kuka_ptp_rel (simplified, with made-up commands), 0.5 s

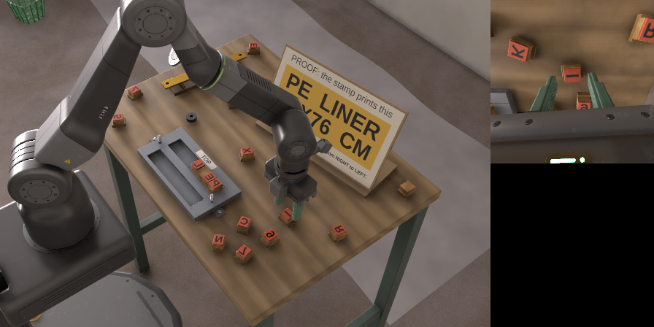R joints 26 44 89 0 48 -32, 475 -276 51, 0 1 -100, 9 -100 -1, 44. Torso joints 429. Base. Camera -72 -870 1114, 39 53 -75, 81 -59 0

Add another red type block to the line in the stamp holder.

PTP_REL {A1 -0.03, A2 2.58, A3 0.39, A4 0.04, A5 -2.95, A6 0.32}
